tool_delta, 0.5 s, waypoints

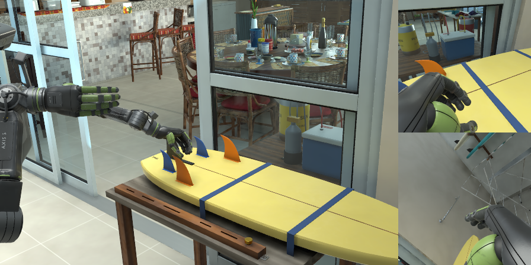R -257 275 1125, 77 13 62, 64 -10 -76, 96, tips 15 -12 123, 21 106 124, 4 106 125, -13 107 122, -28 104 102. L -89 673 1676, 45 80 -39, -77 13 -63, 25, tips 15 -27 125, 21 -67 125, 4 -67 126, -13 -67 121, -28 -69 109. Base. Camera 1630, -2 33 94, 100 5 0

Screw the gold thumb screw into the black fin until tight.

R500500500500500500500 L505498496500500500499t500500500i500500500m500500500r500500500l500500500 B500500500
